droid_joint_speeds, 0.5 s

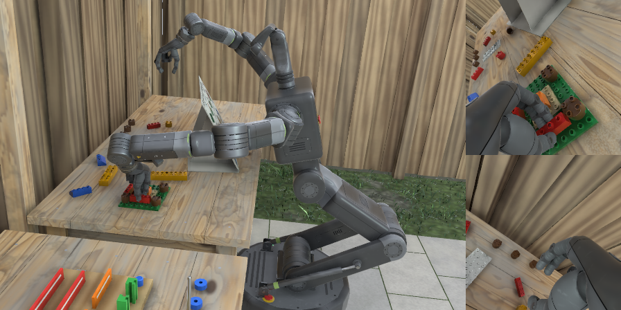R joints 144 46 -99 91 91 -81 45, 595 -231 288, 0 0 -100, 100 0 0, 38, tips 15 20 124, 24 73 125, 6 73 125, -10 40 66, -22 39 60. L joints -53 115 56 69 142 -83 -101, 518 423 37, 2 -2 -100, 9 100 -1, 10, tips 16 -32 124, 23 -58 125, 7 -57 125, -11 -43 56, -22 -42 51. Torso joints 116. Base. Camera 129 1681 724, 8 -92 -38, -99 -11 6

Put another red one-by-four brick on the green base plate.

[0.00, 0.00, 0.00, 0.00, 0.00, 0.00, 0.00, 0.61, 0.000, 0.000, 0.000, 0.000, 0.000, 0.000, 0.000, 0.000, 0.000, 0.000, 0.000, 0.000, 0.000, 0.000, 0.000, -0.02, 0.00, 0.00, 0.00, 0.00, 0.02, -0.02, 1.00, 0.000, 0.000, 0.000, 0.000, 0.000, 0.000, 0.000, 0.002, 0.000, 0.000, 0.000, 0.000, 0.000, 0.000, 0.000, 0.000, 0.000, 0.000, 0.000]
